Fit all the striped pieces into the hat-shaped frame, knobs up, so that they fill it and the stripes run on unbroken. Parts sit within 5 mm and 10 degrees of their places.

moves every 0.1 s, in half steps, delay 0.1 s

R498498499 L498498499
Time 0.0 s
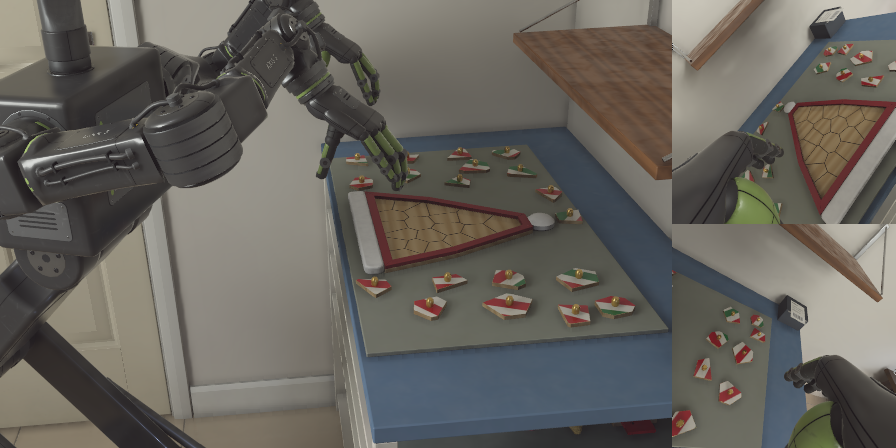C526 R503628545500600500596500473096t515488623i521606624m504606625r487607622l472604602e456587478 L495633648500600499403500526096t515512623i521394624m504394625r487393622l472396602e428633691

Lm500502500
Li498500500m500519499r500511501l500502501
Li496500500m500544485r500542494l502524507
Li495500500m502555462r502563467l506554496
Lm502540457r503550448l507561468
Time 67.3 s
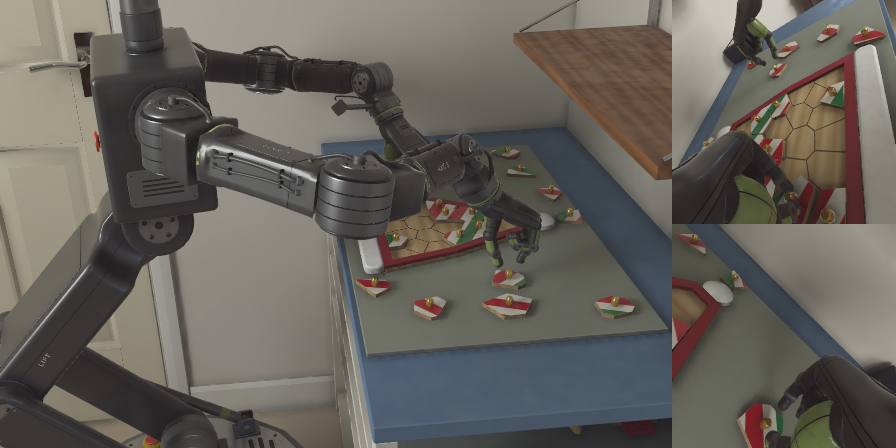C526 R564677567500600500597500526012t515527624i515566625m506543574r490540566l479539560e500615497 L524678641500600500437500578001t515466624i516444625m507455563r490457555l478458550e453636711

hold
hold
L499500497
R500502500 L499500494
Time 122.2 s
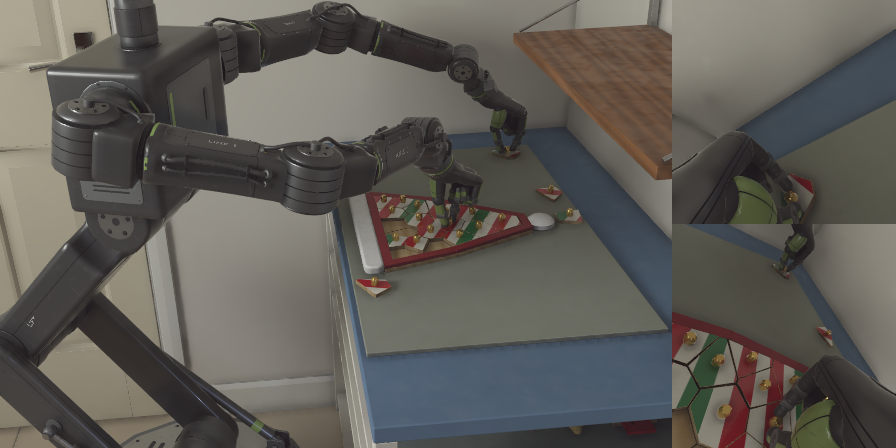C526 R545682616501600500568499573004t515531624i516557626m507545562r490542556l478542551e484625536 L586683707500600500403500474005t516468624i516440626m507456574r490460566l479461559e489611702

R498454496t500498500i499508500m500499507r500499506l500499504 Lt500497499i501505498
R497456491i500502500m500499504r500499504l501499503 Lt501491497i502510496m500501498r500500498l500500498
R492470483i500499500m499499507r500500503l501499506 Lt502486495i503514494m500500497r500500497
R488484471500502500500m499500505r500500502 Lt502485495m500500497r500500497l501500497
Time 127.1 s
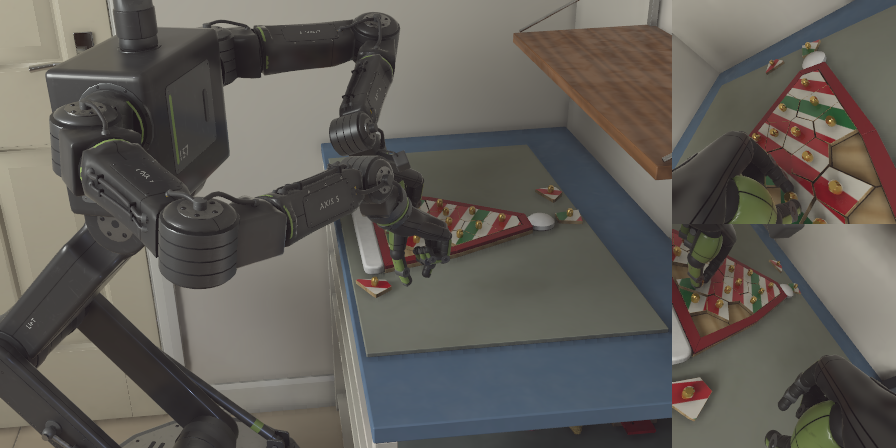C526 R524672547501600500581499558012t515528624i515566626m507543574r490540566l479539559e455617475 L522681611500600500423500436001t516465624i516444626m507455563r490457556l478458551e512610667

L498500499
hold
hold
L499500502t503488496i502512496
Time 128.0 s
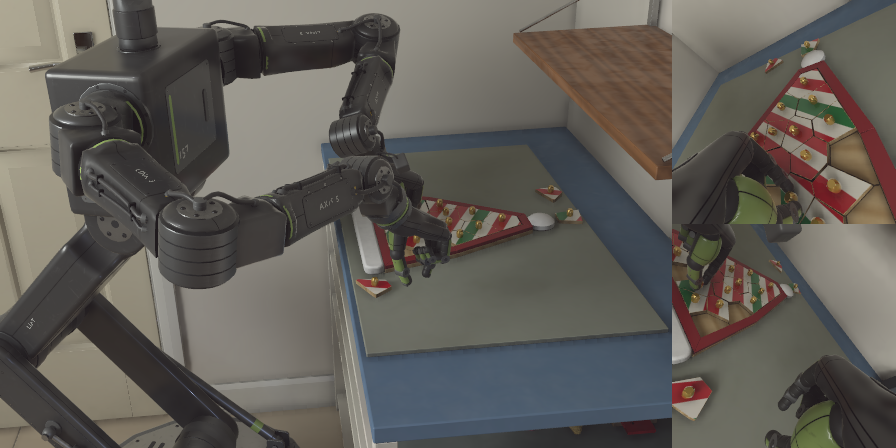C526 R524672547501600500582499558012t515528624i515566626m507543574r490540566l479539559e455617475 L522681611500600500423500436004t516468625i516442626m507455563r490457556l478458551e512611667

L511456502500502500500t499504500i499493500r500503504l500501503
L526468505500506500500m500501508r500502507l501502506e495476516
L556482510500512500500i500499500m499500505e492476523
L581492514500518500500t500499500m499499504r500501503l500500503
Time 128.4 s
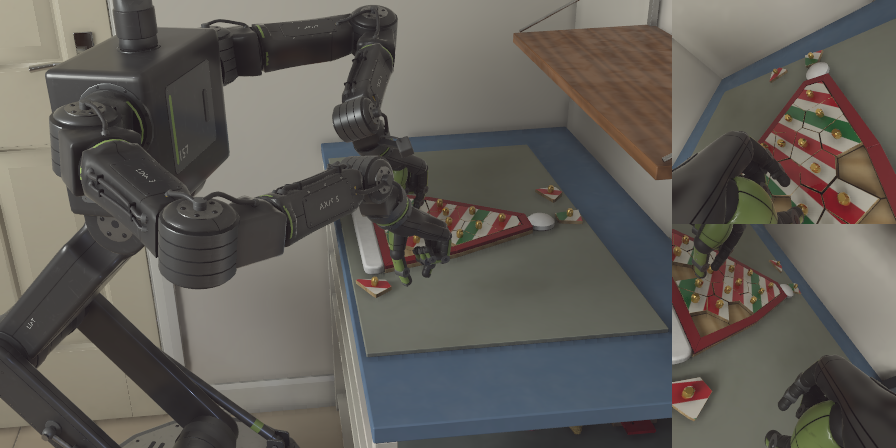C526 R524672547501600500581499558012t515528624i515566626m507543574r490540566l479539559e455617475 L525674611500600500422500438013t515473624i515434626m507456567r490460560l478460554e511606669

L602498518498522499500m500500502r500500502l500500502
L616500523498526499500m500500502r500500502l500500502
L621498523498528499500m500500502r500500502e492494516
L623496523498528499500m500500502
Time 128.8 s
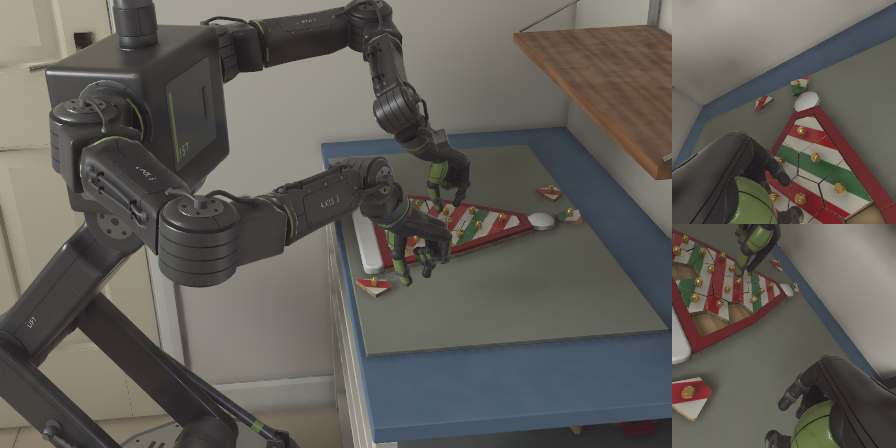C526 R524672547501600500581500558012t515528624i515566626m507543574r490540566l479539559e455617475 L546673615499600500413499451012t515472624i515434625m506456572r490460564l479460558e508604675

L623496523499528497500r500500501
L622496521499526497500m500500501
L622500521499526497500e512512474
L617498521499526497500e516514465
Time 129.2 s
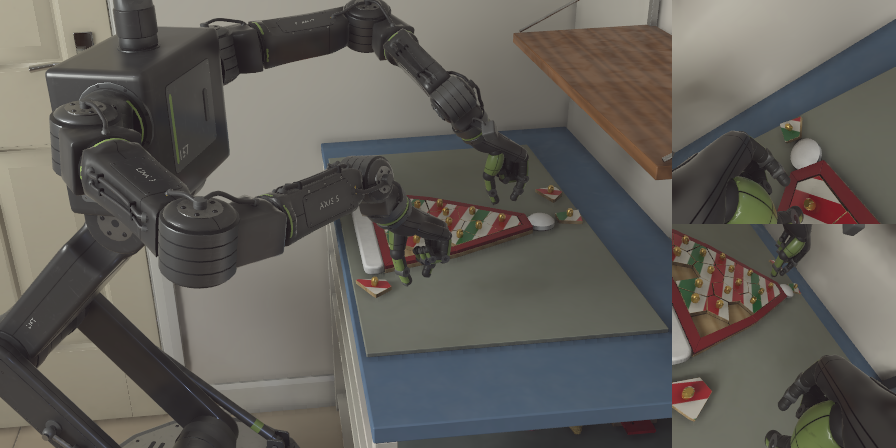C526 R524672547501600500582499558012t515528624i515566626m507543574r490540566l479539559e455617475 L569673619499600500406499467012t515472624i515434625m506456574r490460566l479460559e508605675

L608498520499526497500e517518456
L593500515498522499500e516520449
L565506511499514497500
L540510504499508497500
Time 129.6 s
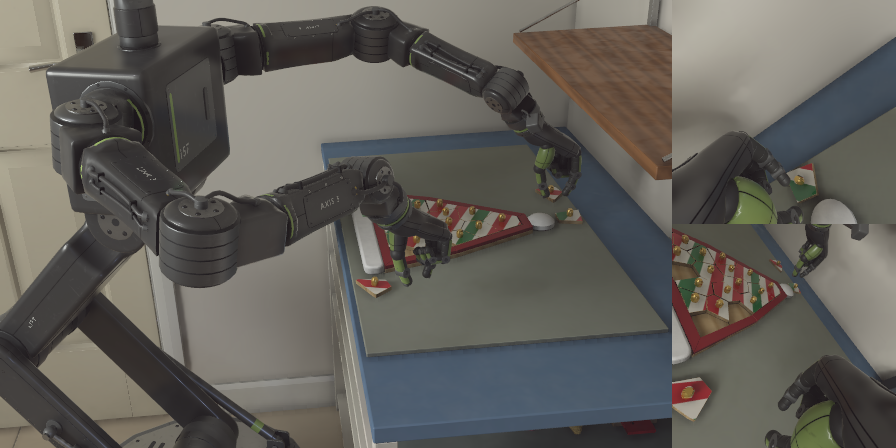C526 R524672547500600500581500558012t515528624i515566626m507543574r490540566l479539559e455617475 L596674624498600500401498487012t515472624i515434625m506456574r490460566l479460559e512608667

L516518501
R497498501 L503516499499502497500
L498508499
L497502501500500500500
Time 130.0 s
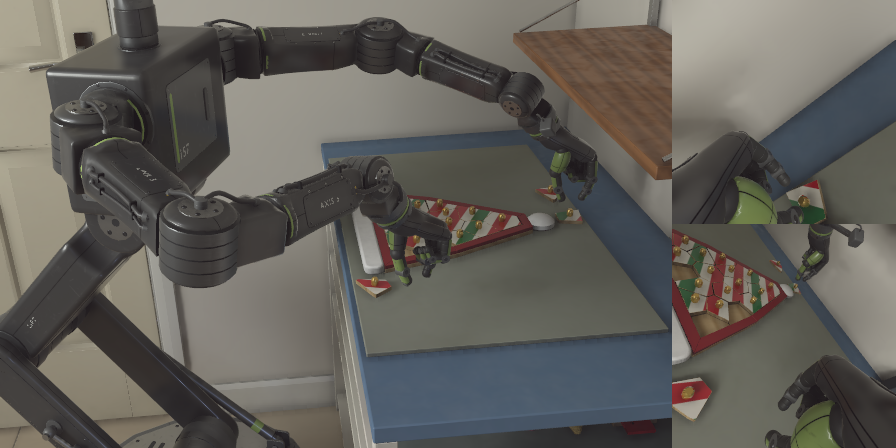C526 R524672547501600500582499558012t515528624i515566626m507543574r490540566l479539559e455617475 L602677624500600500400500491012t515472624i515434625m506456574r490460566l479460559e513611662

hold
L497498498
hold
hold
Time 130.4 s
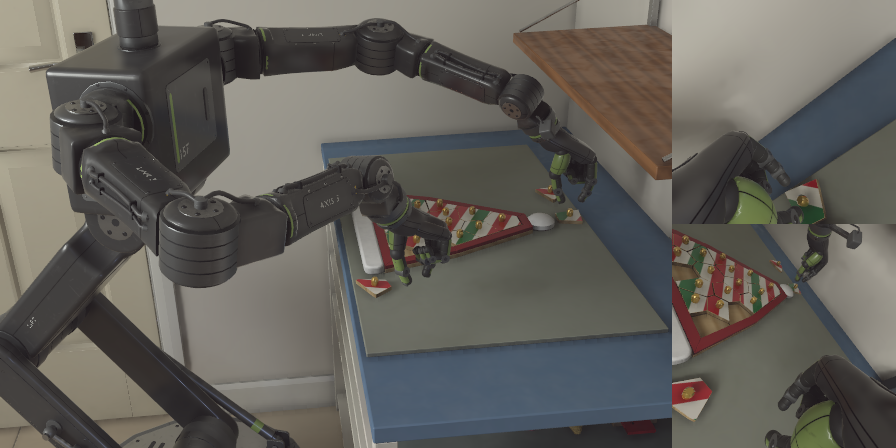C526 R524672547501600500581500558012t515528624i515566626m507543574r490540566l479539559e455617475 L602677624499600500400499491012t515472624i515434625m506456574r490460566l479460559e513612662

hold
L496496500
hold
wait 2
L498504499
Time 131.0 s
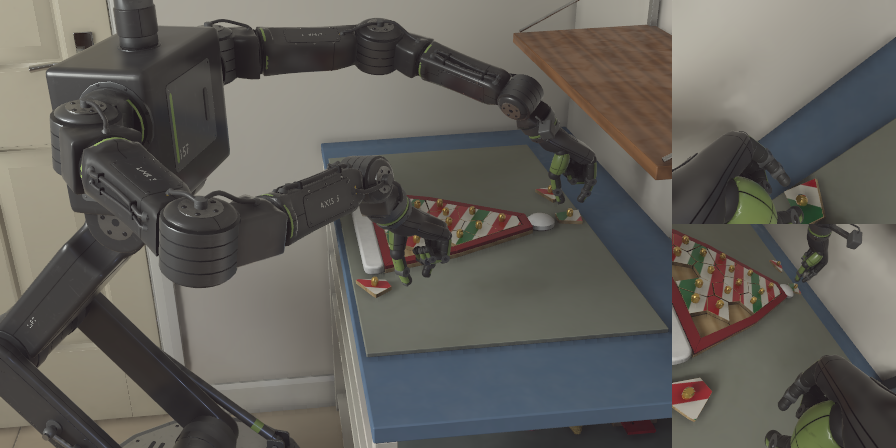C526 R524672547501600500581500558012t515528624i515566626m507543574r490540566l479539559e455617475 L602677624499600500400499491012t515472624i515434625m506456574r490460566l479460559e513612662

L499512497
L499518497
L498520499
L497518501
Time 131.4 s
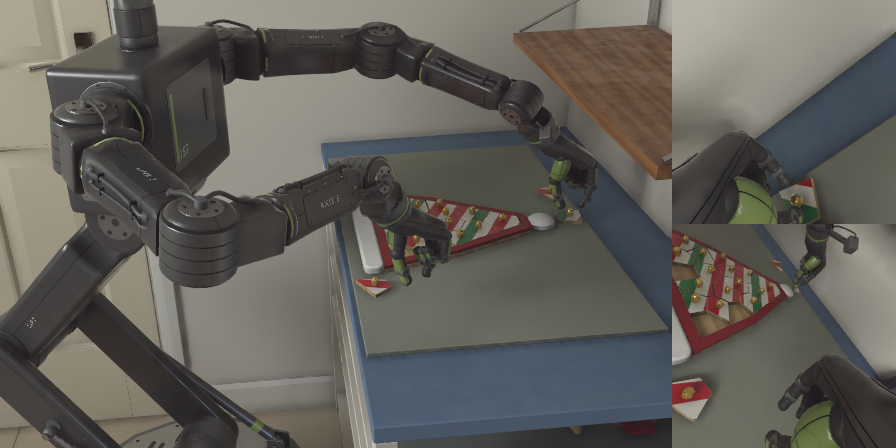C526 R524672547501600500581500558012t515528624i515566626m507543574r490540566l479539559e455617475 L602680624499600500400499491012t515472624i515434625m506456574r490460566l479460559e513613661

L497514501
hold
hold
hold
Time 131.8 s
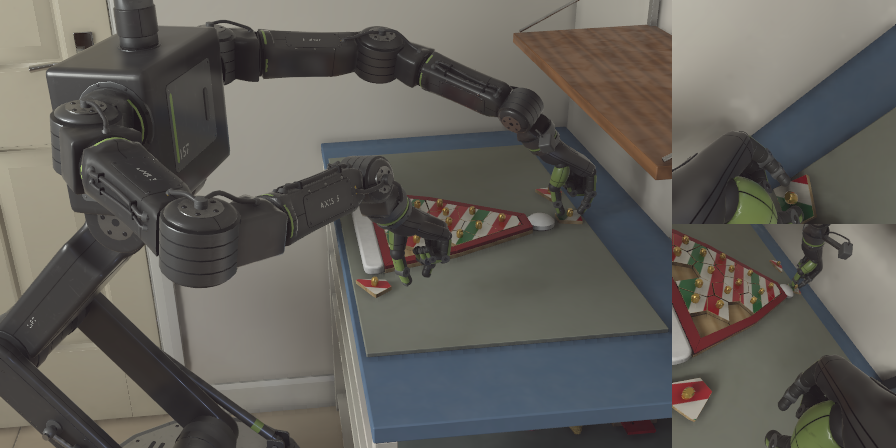C526 R524672547501600500581500558012t515528624i515566626m507543574r490540566l479539559e455617475 L602683624499600500400499491012t515472624i515434625m506456574r490460566l479460559e513615660

R497498501500504500500 Lt500495500i500505500
R496498502500506500500
R494498506500510500500 Lt500495500i500505500
R490500508500514500500 Lt500496500i500505500
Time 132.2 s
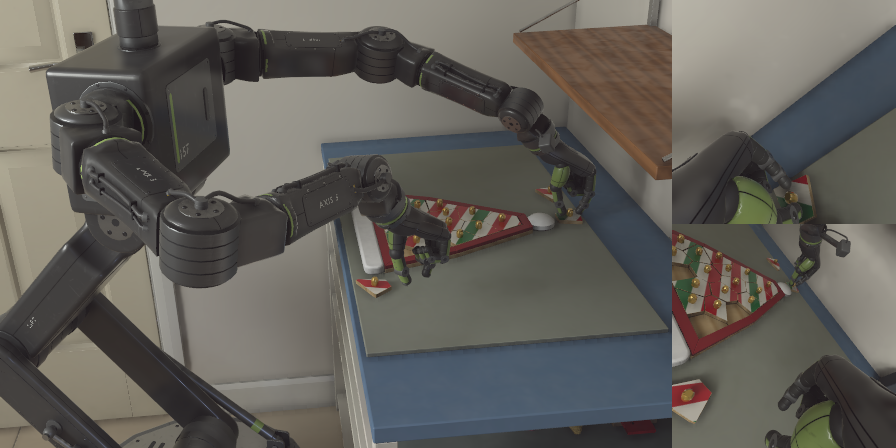C526 R524672548501600500583500555012t515528624i515566626m507543574r490540566l479539559e455617475 L602683624499600500400499491006t515468624i516438626m506456574r490460566l479460559e513615660

R489500510500518500500 Lt500496500i501505500
R488498511500520500500 Lt500496500i501506500
R488498511500522500500 Lt500497499i500504499
R488500511500522500500 L497494501t500492497i501509497m500500498r500500498l500500499
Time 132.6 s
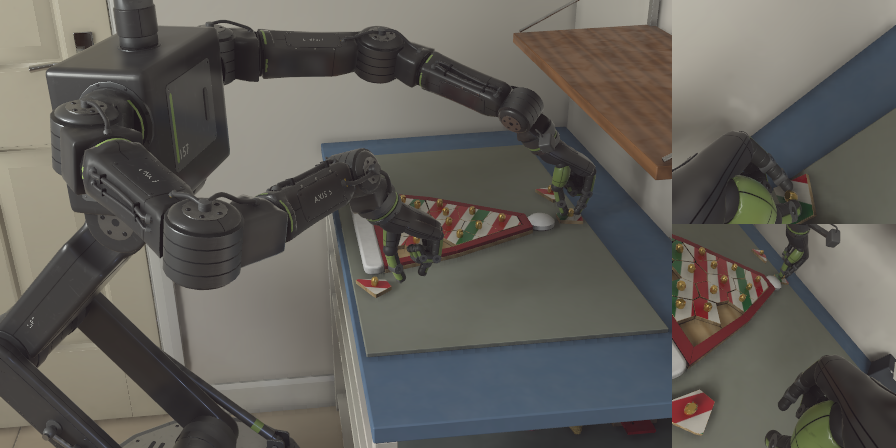C526 R522672550500600500589500545012t515528624i515566626m507543574r490540566l479539559e455618476 L602683624499600500400499491002t515465625i516441626m506456574r490460566l479460559e513615660

R488500511500522500500 L497470501t501487495i502513494m500500497r500500497l500500497
R488498511500522500500e514498511 L496444500500502500500t501485495i502513495m500500497r500500497l501500497
R486498510498522499500e514500511 L489446498500508500500t502485495i503514495m500500497r500500497
R485498512498522499500 L479464499500518500500m500500497r500500497l501499498
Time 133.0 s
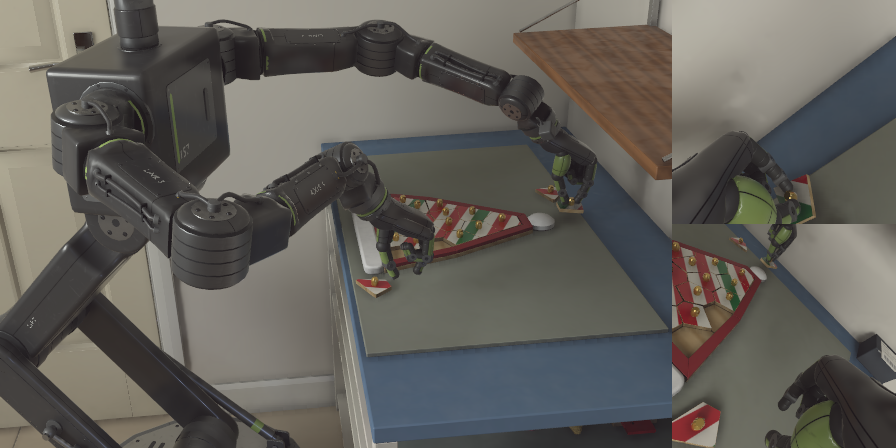C526 R520672552500600500596500528012t515528624i515566626m507543574r490540566l479539559e457619478 L602676624499600500400499492000t515465624i516443625m506456571r490460563l479460556e513612662

R488500511500522500500 L463482498500536500500i502514495m500500497r500500497l500500498e485484550
R490500512500522500500 L446490499498552499500m500500497r500500497l500500498
R488500511500522500500 L430496498498566499500m500500497r500499497l500500498
R486498510500522500500 L421498497500576500500
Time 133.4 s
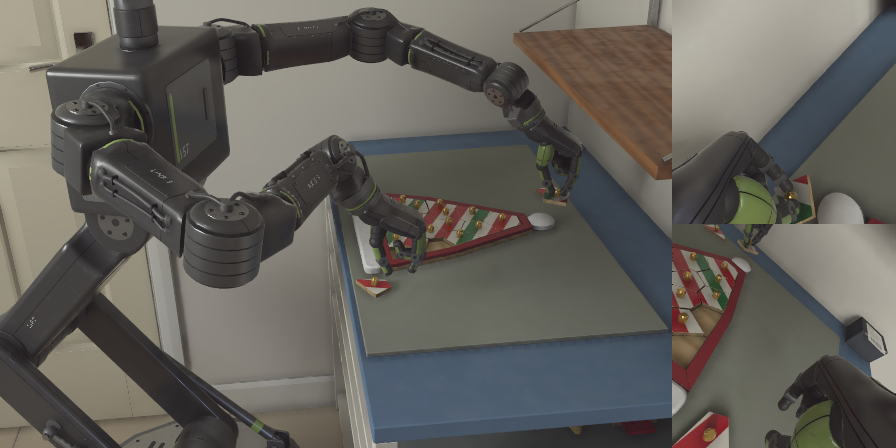C526 R517672555501600500599499511012t515528624i515566626m507543574r490540566l479539559e461621481 L593673624500600500402500522000t515464624i516442625m506456567r490460559l479460554e510609673

R488498511500520500500 L419498496500580500500m500500497r500499498l500499498
R489500510499520502500 L421496494500582500500
R489500510499522502500 L421498494500582500500
R487500509500522500500 L418498495497582501500m500499498r499499499l500499499e479516529
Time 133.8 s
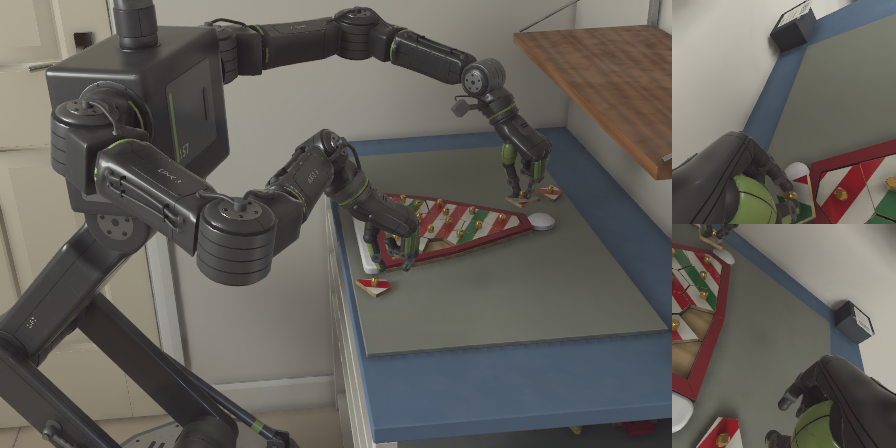C526 R515673557500600499600500495012t515528624i515566626m507543574r490540566l479539559e464623485 L576673623500600501431499572000t515464624i516442625m507456564r490459557l478459552e502611687

R486498510500522500500 L418498495499580502500e485510519
R486498510500522500500 L419496493499580502500
R488498511500522500500e520502527 L416498494499582502500r500498499
R489500510500522500500 L418498495499580502500
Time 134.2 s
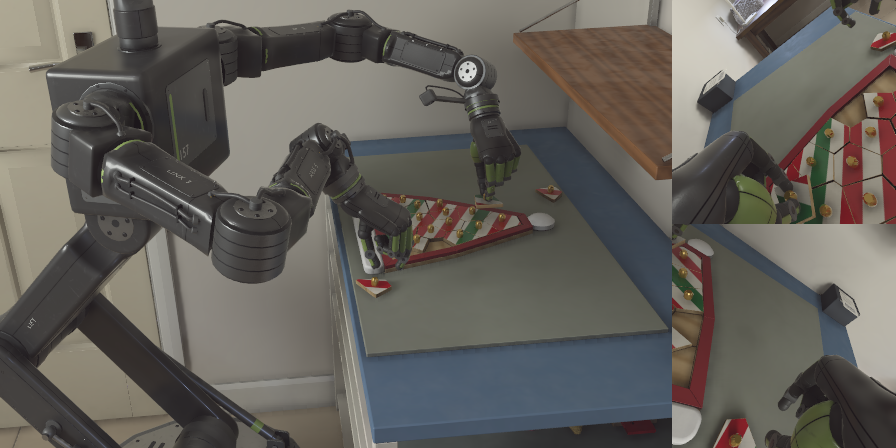C526 R513673560500600500598500479012t515528624i515566626m507543574r490540566l479539559e468625490 L559673622500600500483500599001t515464624i516442625m507455562r490458556l478458551e499614692

R489500510500522500500 L418498495500582500500
R486500510500522500500 L419498493500582500500
R488498511500522500500 L417500492501580503500e514500483
R489498510500520500500 L416500494501580503500
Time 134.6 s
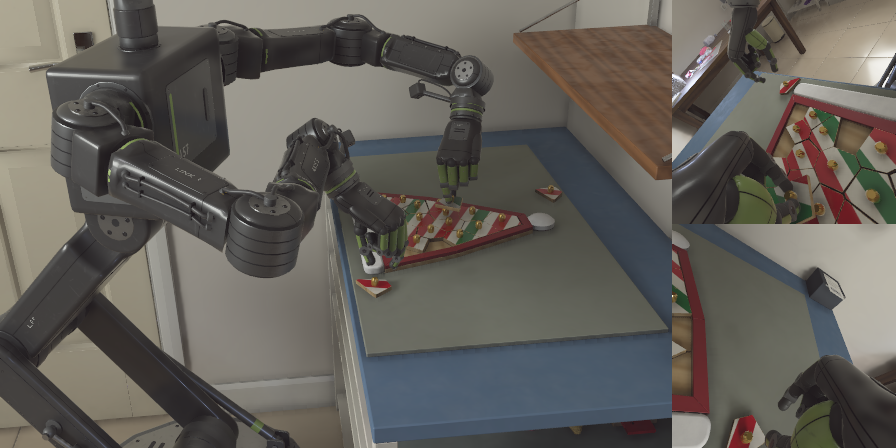C526 R511673562500600500593500463012t515528624i515566626m507543574r490540566l479539559e471626495 L542673622501600500541500591001t515464624i516442625m507455562r490457556l478458551e499616691

R487498509500522500500e518492528 L418498495502582501500
R487498509500522500500e519480529 L421498494500580500500
R489498510498520499500e520476525 L426498493502572501500
R490500508500516500500e515484524 L436500497502562501500
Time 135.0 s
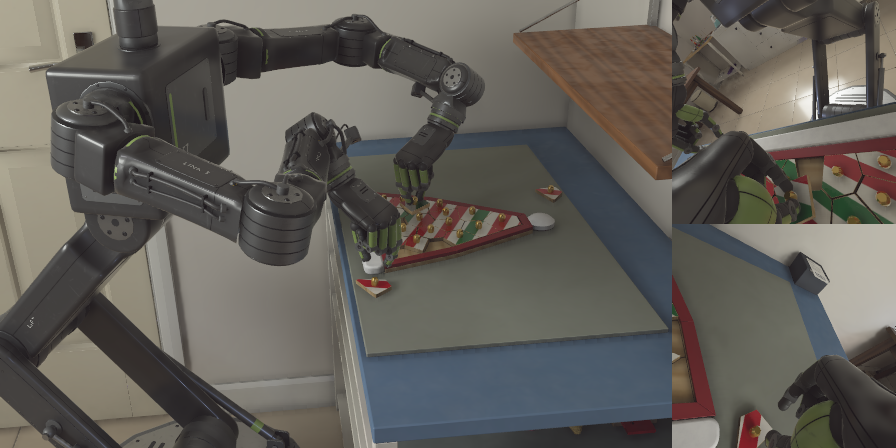C526 R509673564500600500586500449012t515528624i515566626m507543574r490540566l479539559e475625501 L526673621501600499585499553001t515464624i516442625m507455562r490457556l478458551e501616688

R492504505500510500500e509492515 L454504497502544501500
R493512503500506500500e505498510 L472512496501526503500
R497516501500504500500e505494508 L485522497501512503500
R498516499e502494504 L496524500
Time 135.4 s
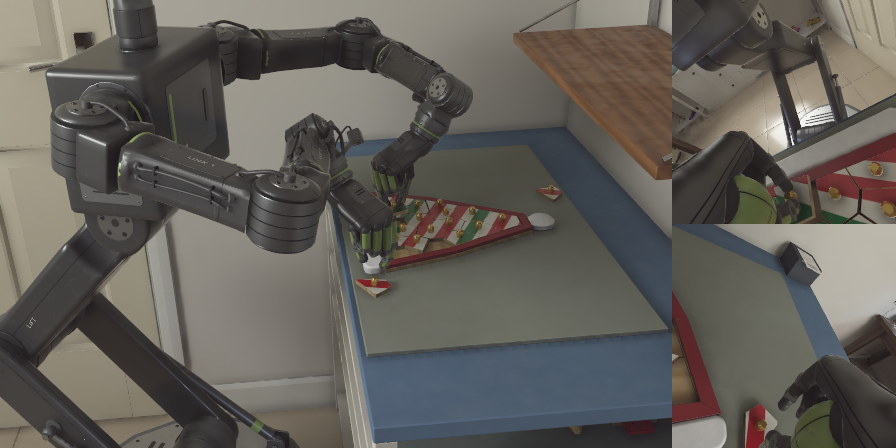C526 R507675566500600499582499442012t515528624i515566626m507543574r490540566l479539559e477623505 L517675620500600500596500526001t515464624i516442625m507455562r490457556l478458551e503616686

R498510499e502494501 L498516499
hold
hold
L498496499
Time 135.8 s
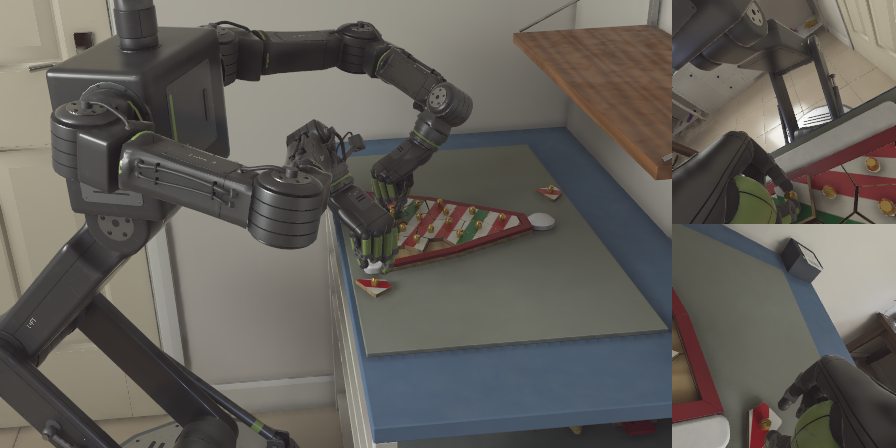C526 R508677566500600499581499442012t515528624i515566626m507543574r490540566l479539559e478622505 L517678620500600500597500526001t515464624i516442625m507455562r490457556l478458551e503618685

hold
Lt503486496
hold
R497498498 L498498499
hold
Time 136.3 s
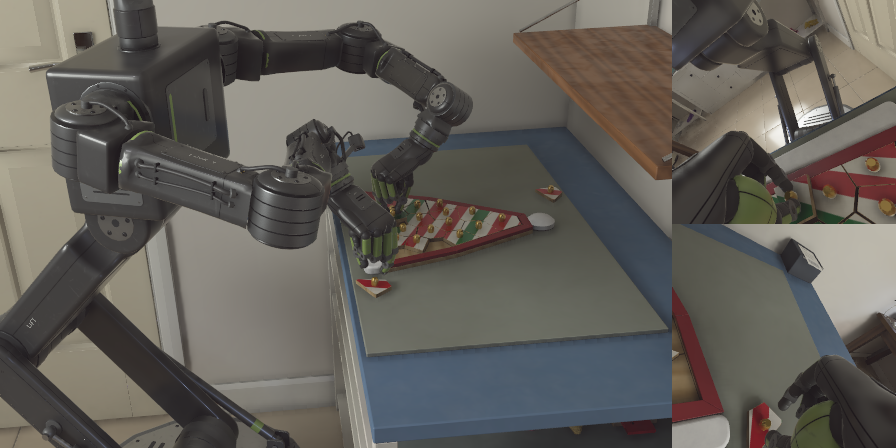C526 R508677566500600499582500442012t515528624i515566626m507543574r490540566l479539559e478622505 L517678620500600500597500526001t516464624i516442625m507455562r490457556l478458551e503618685

hold
hold
R499502497 L499498497499502497500
R501506498e502492504 L500498496499506497500
R502508501e504488505 L502500494500508500500
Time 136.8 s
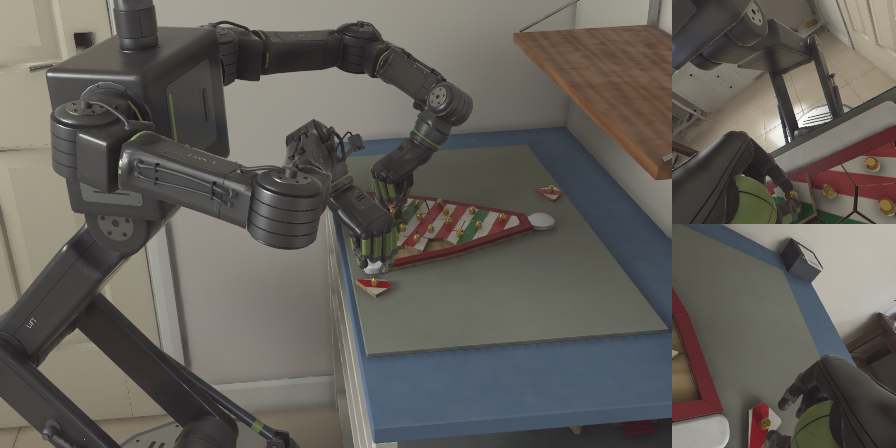C526 R508677565500600500582500442012t515528624i515566626m507543574r490540566l479539559e478622505 L517678620500600500597500526001t516464624i516442625m507455562r490457556l478458551e503618685

R502506501500500500500e504488505 L500504496
R498508499e502494504 L498506499
R498508499e502496501 L497504501
R498508499 L497504501
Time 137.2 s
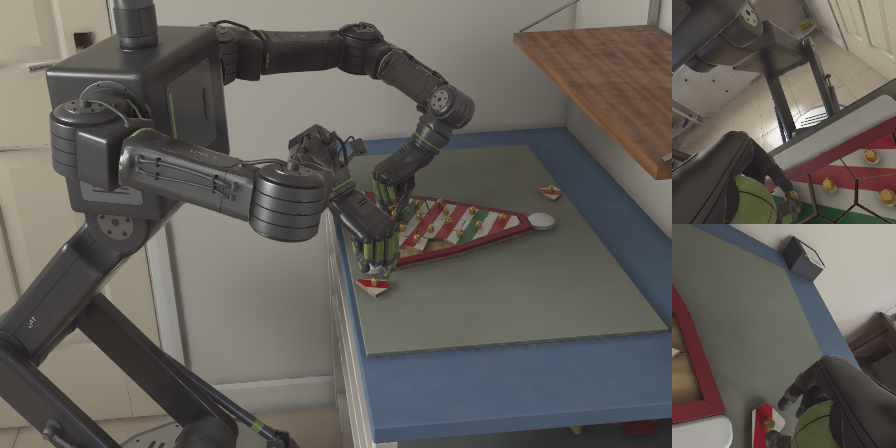C526 R508679566500600499582500442012t515528624i515566626m507543574r490540566l479539559e478620506 L518679620500600500598500522001t516464624i516442625m507455562r490457556l478458551e504618683

R498508499 L498504499
R497508498 L498504499
R497508498 L497504498
R498508499 L497502498
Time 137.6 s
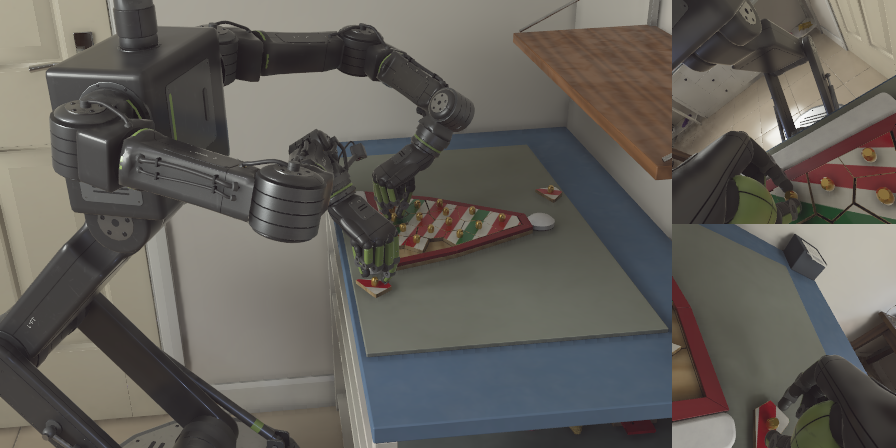C526 R508682566500600499582500442012t515528624i515566626m507543574r490540566l479539559e478620506 L518681620500600500597500522001t516464624i516442625m507455562r490457556l478458551e504619683

R497508501 L497502498
R497504501
hold
hold
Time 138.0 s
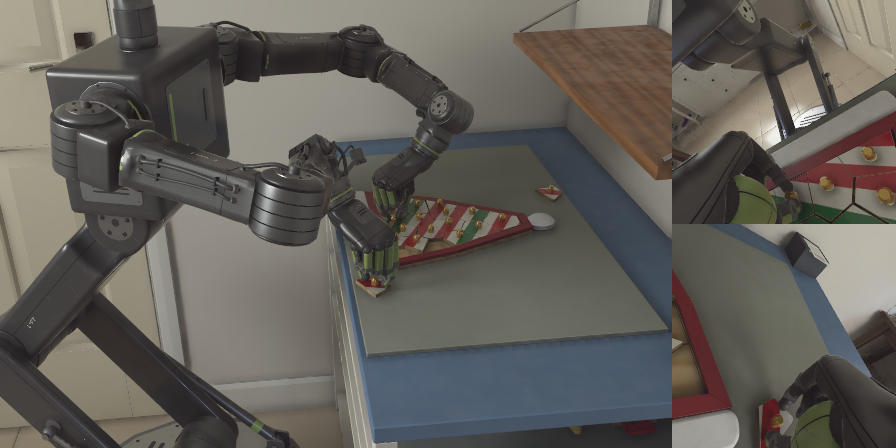C526 R508683566500600499582500442012t515528624i515566626m507543574r490540566l479539559e478622506 L518682620500600500598500522001t516464624i516442625m507455562r490457556l478458551e504620683

Rt500504500i500494500 L498498499t501488496i502511496
L498500499t501496499i501504499
Rt500504500i501494500 Lt500501500i500499500
Rt500504500i501494500 L498496499t500503500i499497500
Rt500504500i501494500 L498476499t500505500i499496500
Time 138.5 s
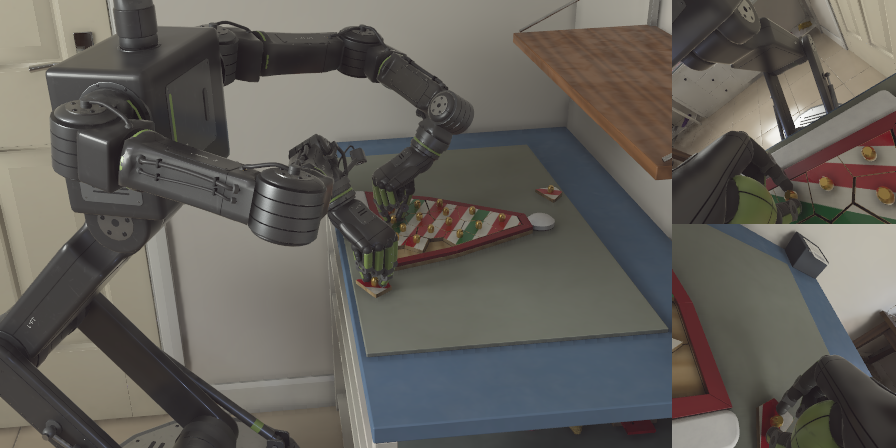C526 R508683566500600499582500442005t515532624i515561626m507543574r490540566l479539559e478622506 L518682620500600500597500522002t516465625i516441626m507455562r490457556l478458551e504620683

Rt500504500i501494500 L500456500500498500500t499507500i499493500m500500502r500501502l500501501
Rt500503499i500495498 L508454503500492500500t499505500m500502507r500502506l501502505
R497494498t501508497i501491496m500500498r500500498l500500498 L519468507500482500500i500497500m500501505r500502504l500502504
R498470499t502514495i503486494m500500497r500500497 L540482516500466500500m500501507r500502506l501501506
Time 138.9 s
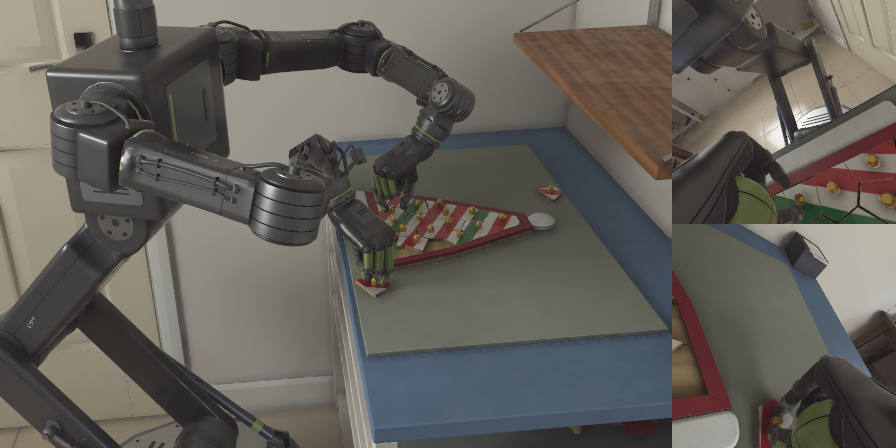C526 R508683566500600499582500442002t515533625i516557626m507544574r490540566l479539559e478621506 L519675620500600500597500525012t515472625i515435626m507455565r490458558l478459553e504617684

R500446500t502515495m500500497r500500497l501500497 L560492525500450500500m500499504r500501505
R504448505500494500500i502486495m500500497r500500497 L578498531500434500500l501501504
R508464510500484500500m500500497r500500497l501501498 L587498535500426500500m499500502r500500502l500500502
R518482521500472500500m500500497r500500497l501501498 L590498537501424498500r500500501l500500501e490494515
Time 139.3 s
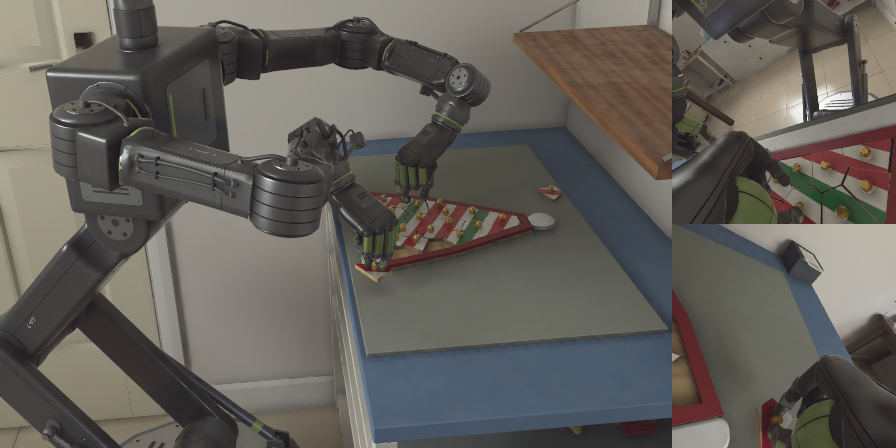C526 R508676566500600499582500442001t515534624i517556626m507544571r490540563l479539557e479618506 L529673624500600500586500551012t515472625i515434626m507456571r490460564l479461558e501617688

R527492529500460500500m500500497r500500497l500500498 L590498537501422498500m500500502e491494513
R534498539500448500500m500500497l500500498e502480501 L590496537501422498500m500500502e493496510
R540498545501442498500m500500497r500501498l500500498e501482498 L590498537500422500500e497496505
R541498548501438498500e500490500 L592496535501424498500
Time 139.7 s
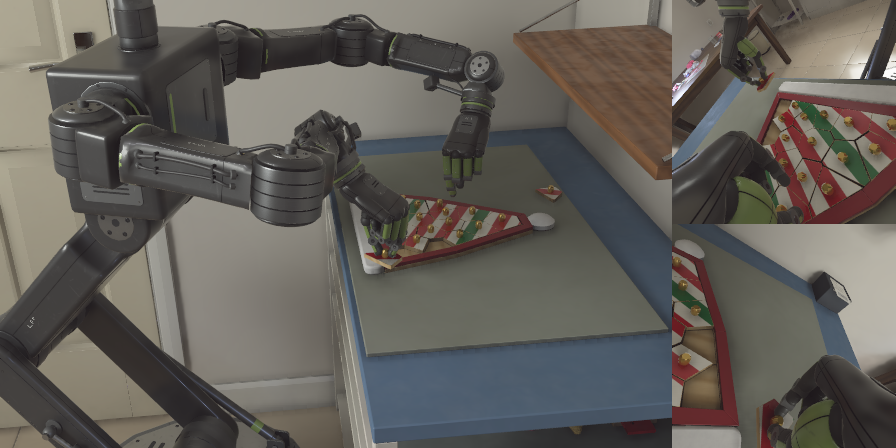C526 R514673572500600499595500469001t515534624i516556626m507544567r490540559l479540554e479614505 L551673633500600500538500592012t515472625i515434626m506456574r490460566l479461560e499616691

R541498548501438498500m500501497r499501498l500501498e500496500 L592498535501424498500
R542498546503438499500e503494507 L592498535501422498500
R542500546502438501500 L590500537501422498500
R543496547501438498500r500502499l500501499 L592496535501422498500
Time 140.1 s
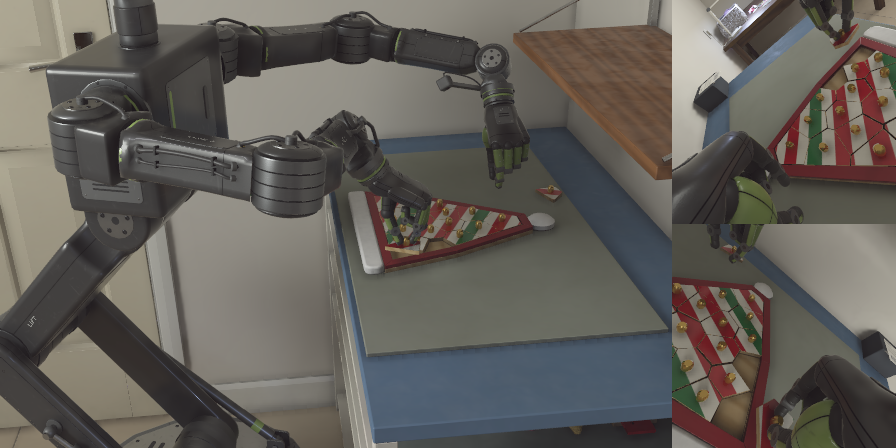C526 R524674583500600499599500514001t515534624i516556626m507545563r490541557l478541552e479611506 L571673641499600500482500598012t515472625i515434626m506456574r490460566l479461560e500615690

R542496546501440498500 L588496533501424498500
R537498543503444499500 L580498530501430498500
R531498537503452499500 L569498526501442498500
R521504526503466499500 L550504515501458498500
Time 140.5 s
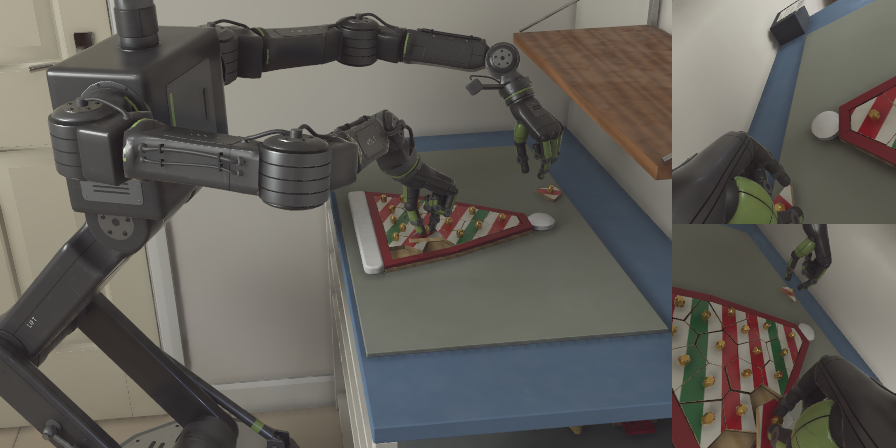C526 R533673593500600499584501555001t515534624i516556626m507545563r490543556l478542551e481611510 L590673649499600500433500574012t515472625i515434626m506456574r490460566l479461560e503615685

R512510515501480498500 L529510507501474498500
R503520507501490498500e505510515 L511514502503488499500
R499524502 L500514500
R498516499 L497508498
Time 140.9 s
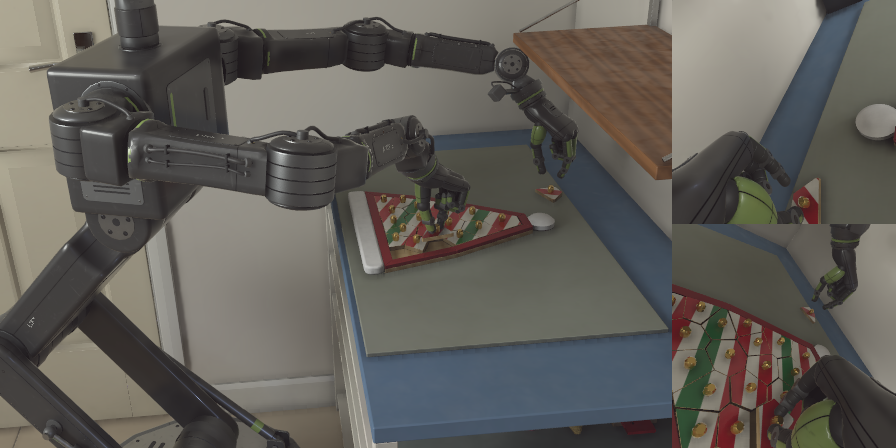C526 R537676597500600500573500569001t515534624i516556626m507545563r490543556l478542551e482613514 L598676651499600500418499557012t515472625i515434626m506456574r490460566l479461560e506615679

hold
hold
hold
hold
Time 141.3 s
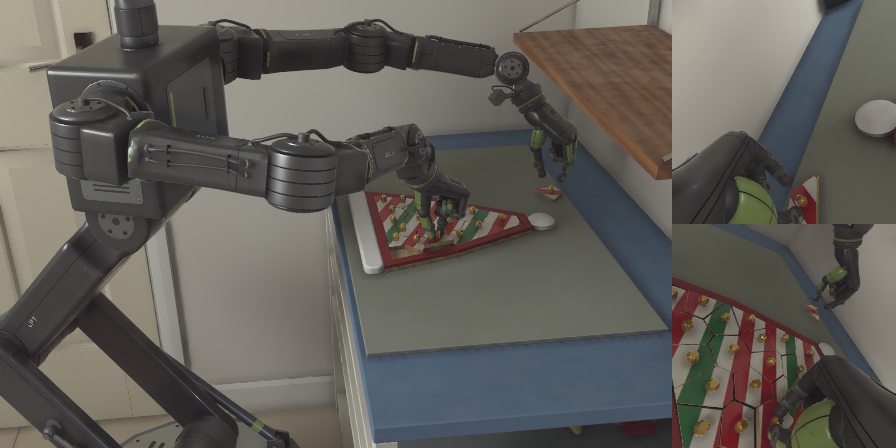C526 R537678597501600500573500569001t515534624i516556626m507545563r490543556l478542551e482614514 L598677651499600500418499557012t515472625i515434626m506456574r490460566l479461560e506616679

hold
hold
L494496498
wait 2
L497496498
hold
L498498499
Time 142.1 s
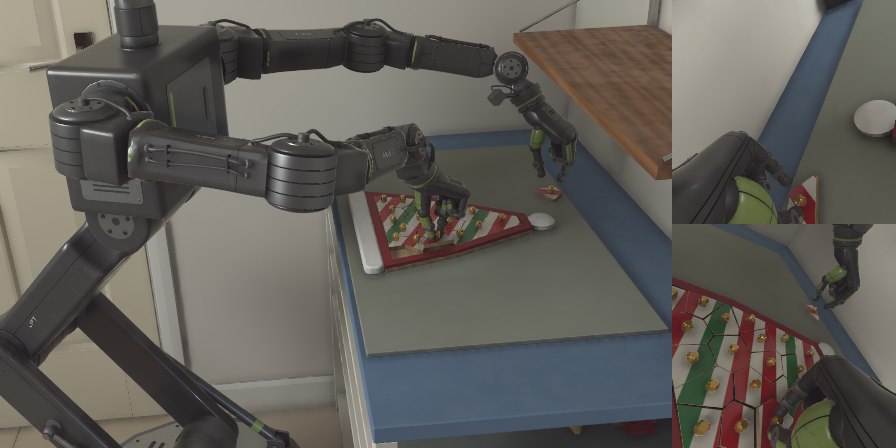C526 R537678597501600500573500569001t515534624i516556626m507545563r490543556l478542551e482614514 L598677651499600500418499557012t515472625i515434626m506456574r490460566l479461560e506616679

R498500499 L499504497
R498502499 L499508497
R498504499 L499508497
R497504498 L498508499
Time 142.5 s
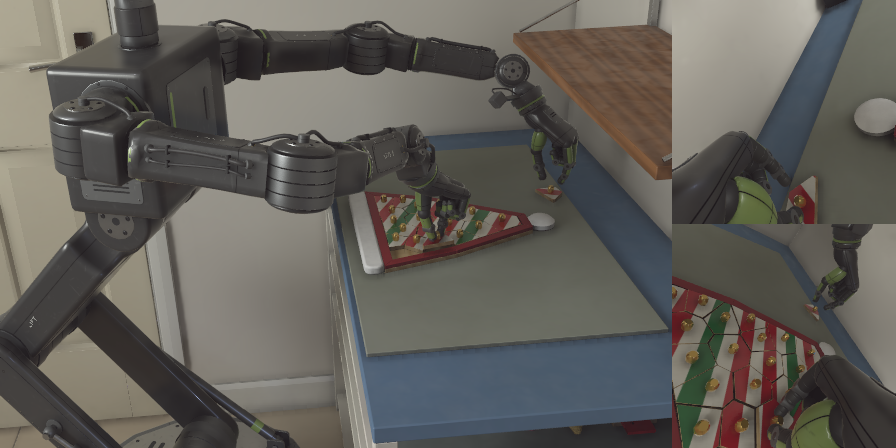C526 R537679597501600500573500569001t515534624i516556626m507545563r490543556l478542551e482614515 L599679651499600500418499558012t515472625i515434626m506456574r490460566l479461560e507617678

R496504500 L496508500
R498504499 L496508500
R498504499 L497506498
R498504499 L497508498
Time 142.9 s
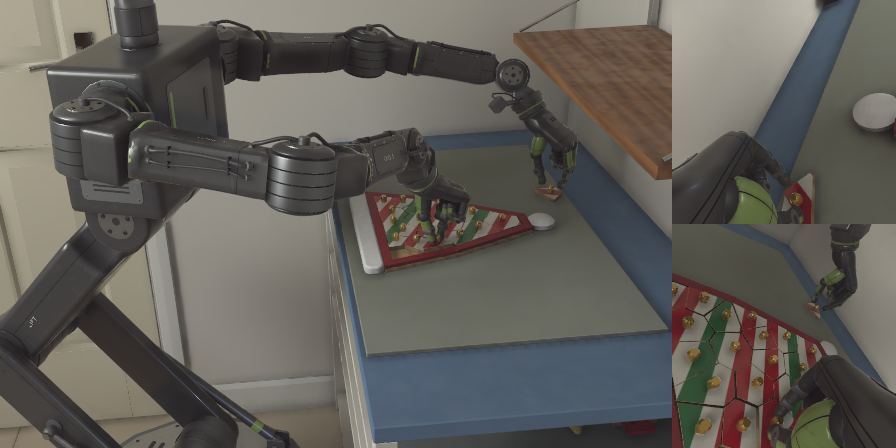C526 R537680597501600500573500569001t515534624i516556626m507545563r490543556l478542551e482615515 L599681651499600500418499558012t515472625i515434626m506456574r490460566l479461560e507618677

R498502499 L497508498
R497502498 L497506498
L497502498
L496500500
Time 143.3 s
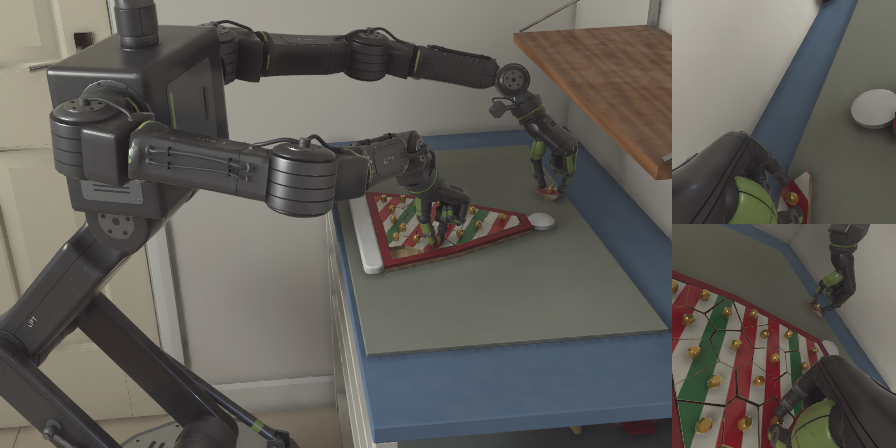C526 R537681597501600500573500569001t515534624i516556626m507545563r490543556l478542551e482616515 L599683651499600500418499557012t515472625i515434626m506456574r490460566l479461560e507619677

hold
hold
R498498499
Rt501510497i502490496 Lt500494500i500506500
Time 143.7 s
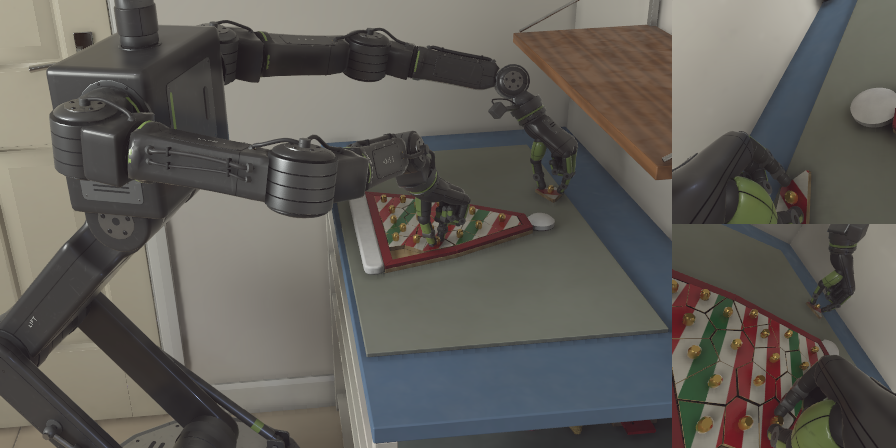C526 R537681597501600500573500569001t515534624i516556626m507545563r490543556l478542551e482616515 L599684651499600500418499558012t515472625i515434626m506456574r490460566l479461560e507620677

R497500501t500503499i500497499
Rt500499500i500501500 Li501507500
Rt500497500i499503500 Lt500495500i501507500
R497494498t500495500i499507500m500500501 Lt500495500i501507500
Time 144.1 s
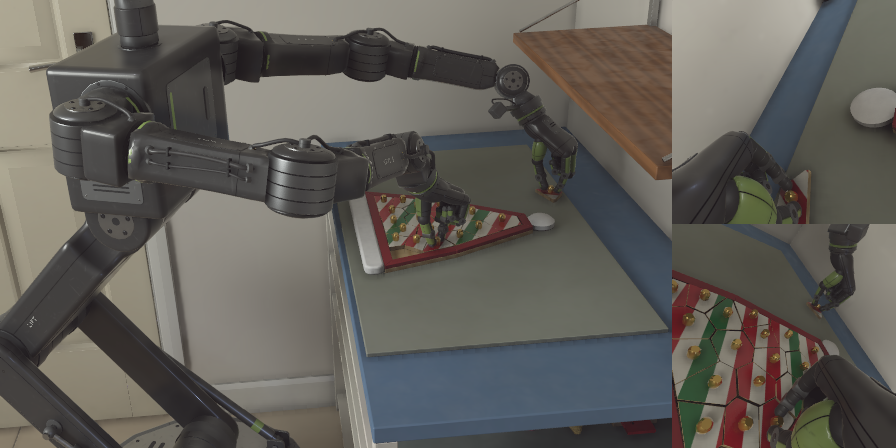C526 R537682597501600500573499569004t515533624i516557626m507545563r490543556l478542551e482616515 L599683651499600500418499558003t515467625i516440626m506456574r490460566l479461560e507620677

R497476498t500493500i499510500m500500502r500497503l500499501 Lt500499499i500503499
R498456496t500496500m500499507r500498506l501498505 Lt500494498i501508497m500500499l500500499
R498456492500498500500t501499500i500503500m500499504r500499505l500498504 Lt501488496i502513495m500500497r500500497l500500497
R499468483t500501500m499499507r500500503l501498506 L497490498t502484495i503515494l501500497
